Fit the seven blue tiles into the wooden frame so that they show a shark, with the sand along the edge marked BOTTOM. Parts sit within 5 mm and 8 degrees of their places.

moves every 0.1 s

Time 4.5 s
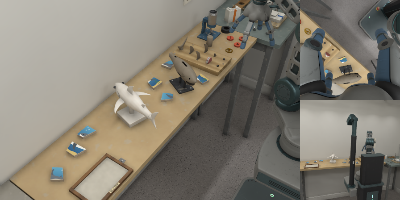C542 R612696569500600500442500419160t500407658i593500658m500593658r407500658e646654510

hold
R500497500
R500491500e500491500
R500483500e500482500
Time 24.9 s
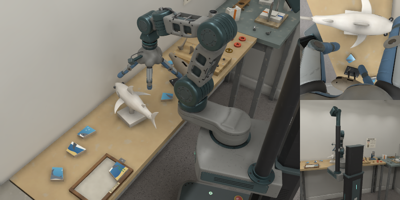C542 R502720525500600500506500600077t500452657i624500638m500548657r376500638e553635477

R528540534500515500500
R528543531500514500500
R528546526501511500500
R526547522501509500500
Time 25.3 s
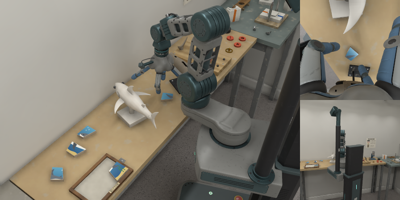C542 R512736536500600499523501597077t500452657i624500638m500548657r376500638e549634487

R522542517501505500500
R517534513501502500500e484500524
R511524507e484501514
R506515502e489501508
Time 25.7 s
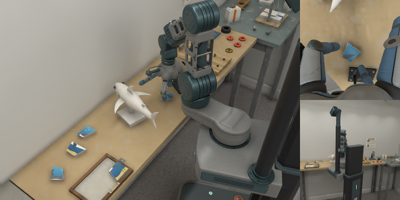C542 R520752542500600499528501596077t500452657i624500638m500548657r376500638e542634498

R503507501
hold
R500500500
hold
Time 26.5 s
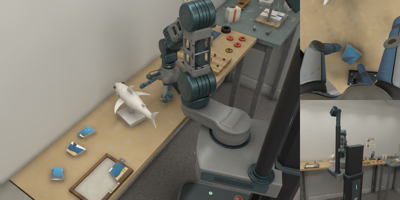C542 R521757542500600500527500596068t500456657i624500638m500543657r376500638e540634502

R500512500t500504500m500496500e490503509
R499507500t500504500m500496500
Rt500504500m500496500
Rt500504500m500496500
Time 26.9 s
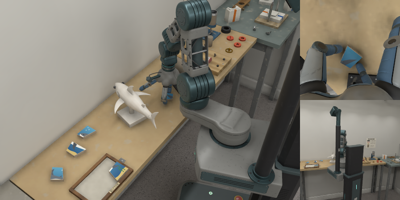C542 R520759543500600500527500596058t500461657i624500638m500538657r376500638e537635504

Rt500503500m500496500
Rt500504500m500496500
Rt500503501m500496501
Rt500503501m500496501
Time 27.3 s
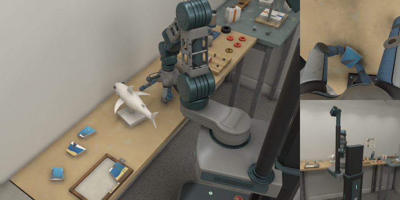C542 R520759543500600500527500596049t500466657i624500638m500533658r376500638e537635504

Rt500504500m500495500
Rt500505500m500494500
Rt500505500m500494500
Rt500502499m500495498
Rt500506497i498500502m500490495r502500502
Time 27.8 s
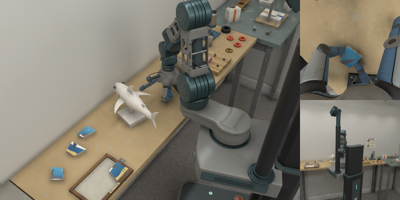C542 R520759543500600500527500596043t500469658i624500638m500531659r376500638e537635504

Rt500510496i494500505m500484493r506500505
Rt500510496i493500506m500484493r507500506
R500496500t500510496i493500506r507500506
R500492500i493500505r507500505
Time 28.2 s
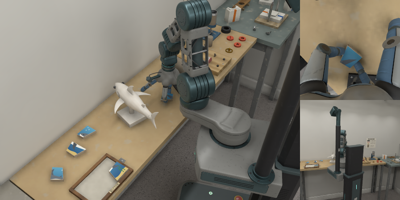C542 R520759543500600500527500596041t500470657i617500644m500529657r383500644e537635504

R500487499i493500505r507500505e501498484
R498481498500501500500i493500505r507500505e499498477
R491470494500503500500i493500505r507500505e498497465
R485461490500504500500i493500504r507500505e499497458
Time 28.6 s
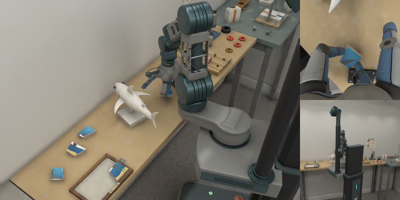C542 R519750541500600500529500596041t500470657i609500650m500529657r391500650e538634494

R479453484500505500500i496500502r504500502
R475449479500505499500i498500501r500500499
R473448475500505499500i496500502r497500498
R472450472500505500500r499500499
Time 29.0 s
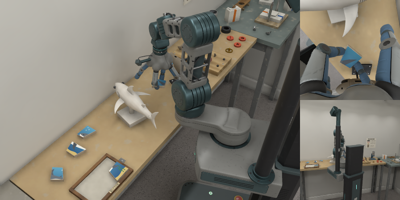C542 R509729533500600501535499594041t500470657i604500653m500529657r394500652e540634475

R472452468499505500500i496500502r503500502
R473454465499504500500
R473461460499504500500i497500501
R473469455499505500500
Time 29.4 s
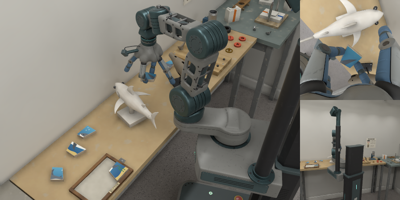C542 R499712521500600501541499591041t500470657i601500655m500529657r396500653e544635463

R472482450499505500500i497500501r499500499
R471495447500505500500
R472510446500505500500r500500499
R473520447499506500500r503500501
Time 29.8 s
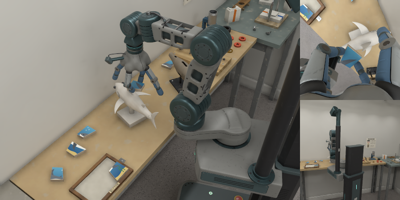C542 R486707497500600501549499587041t500470657i597500656m500529657r396500653e545634456

R474527449499506500500r505500502
R474531450500505501500r506500503
R475534451500505501500
R476536452499505501500
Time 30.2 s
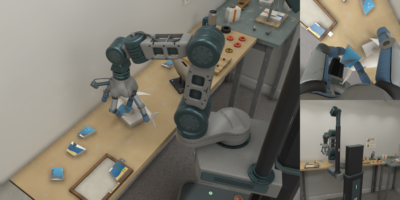C542 R475720476501600501556499583041t500470657i597500656m500529657r401500655e540634453

R476537454500505500500
R476538455502505500500
R477540456502505499500
R479541460502504499500
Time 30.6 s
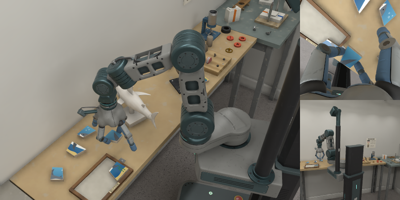C542 R465736456502600503562496578041t500470657i597500656m500529657r403500656e526635449

R484538469502503500500
R489533478501503501500
R493524487
R496516494
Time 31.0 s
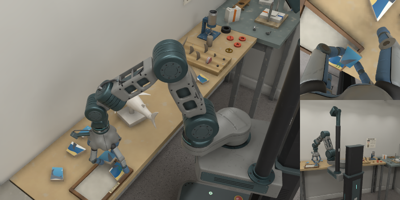C542 R460750446503600505565494575041t500470657i597500656m500529657r403500656e514640444

R499507498
hold
R500500501
hold
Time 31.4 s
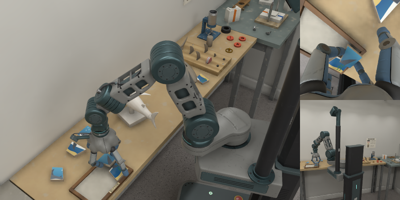C542 R460752445503600504565495576041t500470657i597500656m500529657r403500656e513640444

hold
R499501501500499500500
R499503502500498500500
R499506502
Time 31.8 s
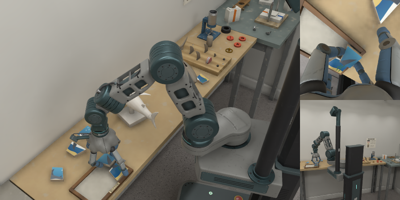C542 R459752446503600504564495576041t500470657i597500656m500529657r403500656e512640444

R500509501
R500509499
R500507499
R501504500
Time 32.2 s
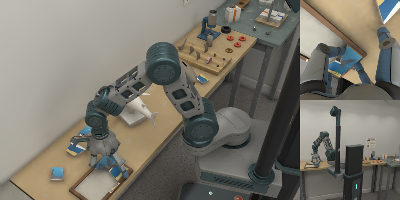C542 R459756446503600504564495577041t500470657i597500656m500529657r403500656e510642444

R501502501
R501501502
hold
hold
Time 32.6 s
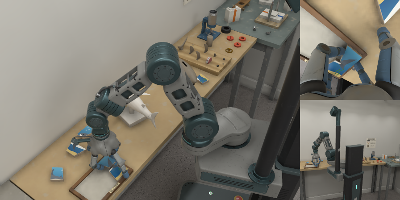C542 R460756446503600504564495577040t500470657i597500656m500529657r403500656e510642444

hold
R500501500t500505498m500492497
Rt500499500m500499500
Rt500498500m500502500
R500500500t500497500m500505500
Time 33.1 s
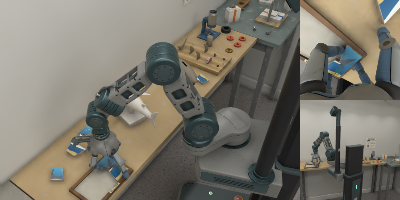C542 R460757446503600505564495577043t500467657i597500656m500529657r403500656e510642444

R500496500t500491500i508500496m500513500r492500496
R500492500t500482500i517500490m500523500r483500490
R499485500500499500500t500486500i518500489m500516500r482500489
R496479500500498499500t500493500i517500489r484500489
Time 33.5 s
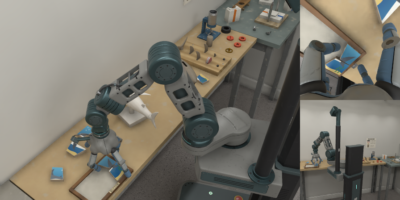C542 R460754446503600504564495577073t500454657i608500650m500546657r392500650e512641444

R488476498499494500500i512500491m500502500r489500491
R477477495499490500500r492500494
R463481491499483500500i504500497
R452488488499478500500
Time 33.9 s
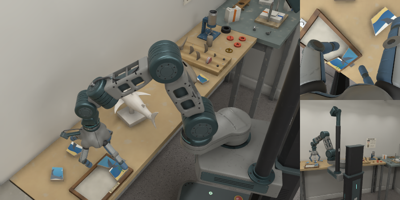C542 R453744445502600504555496584081t500450657i622500640m500550657r378500640e510641445

R446495488498475501500r499500499
R444501488498474501500i501500499
R445506488498474501500
R447512487498475501500
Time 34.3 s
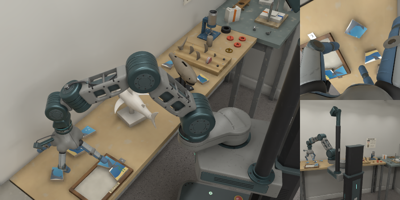C542 R427743439501600502516498599081t500450657i624500638m500550657r376500638e493652446

R455517489498479501500
R466520493498484501500
R480518496499491501500
R490515498499496501500
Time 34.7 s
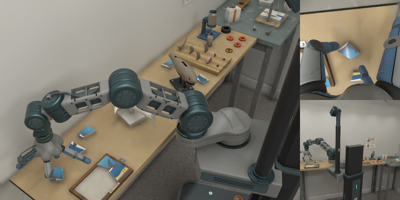C542 R413751436501600500492500600081t500450657i624500638m500550657r376500638e481667446

R496508499
hold
R500500501500500501500
hold
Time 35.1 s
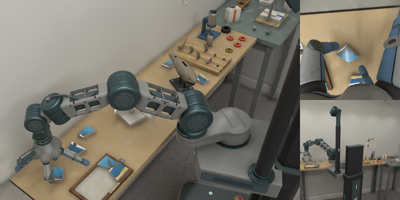C542 R411753435500600500491500600081t500450657i624500638m500550657r376500638e480668446

hold
R500507500t500505500m500495500
R500515499
R500517499t500505500
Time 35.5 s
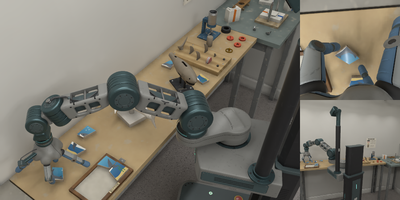C542 R411756435500600500491500600074t500454657i624500638m500547657r376500638e480669446

R501513500t500505500m500495500
R501506500t500505500m500495500
R500502500t500505500
Rt500505500m500496500
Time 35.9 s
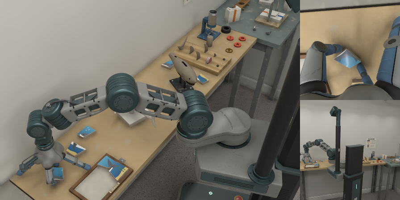C542 R412759435500600500491500600063t500460657i624500638m500542657r376500638e479670446

Rt500505500m500496500
Rt500504500m500496500
Rt500505500m500496500
Rt500502500m500496500
Rt500502499m500496499
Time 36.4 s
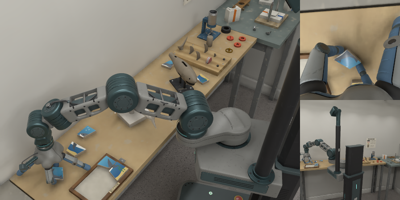C542 R411759435500600500491500600054t500465658i624500638m500538657r376500638e479671446

Rt500505498i497500502m500490497r503500502
R500499500t500510496i494500506m500485494r506500506
R500496500i493500506m500485495r507500506
R500492500t500510497i493500505m500485495r507500505
R501486501500499500500i493500505r507500505
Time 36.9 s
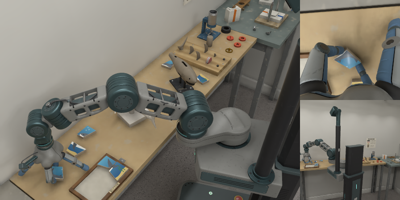C542 R411758435500600500491500600051t500466657i618500644m500536657r382500644e479670446

R503480501500498500500i493500505r507500505
R511476500500493500500i493500505r507500505
R520474499501486500500i493500505r507500505
R532477499501477500500i493500504r507500504
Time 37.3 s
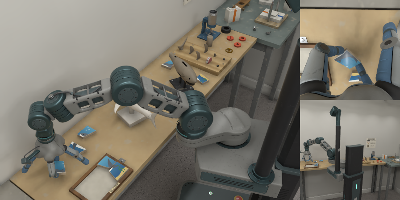C542 R414750435500600500483500599051t500466657i609500650m500536657r391500650e484662446

R541483500501471500500
R546490501502468500500i496500502r504500502
R548495500502467500500i495500502r505500502
R548501499502467500500i495500503r505500502
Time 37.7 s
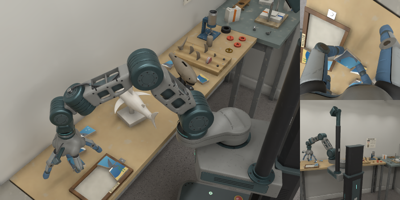C542 R434744435498600502439497579051t500466657i602500654m500536657r398500654e499647446

R545506500502469500500
R538512501501474500500i497500501r503500501
R528517501501480499500
R517516500500488499500
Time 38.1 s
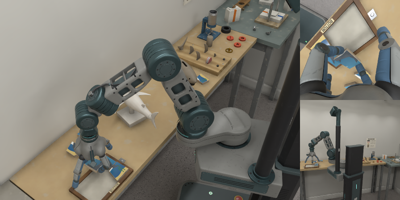C542 R450748435496600503414495550051t500466657i598500656m500536657r403500655e509640447

R509513500500495499500
R504507500500498500500
hold
hold
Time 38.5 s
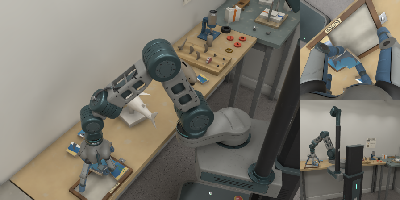C542 R452752435496600502411495545051t500466657i597500656m500536657r403500656e509641447

hold
R500501498501501500500
R500503497
R500506497501501500500
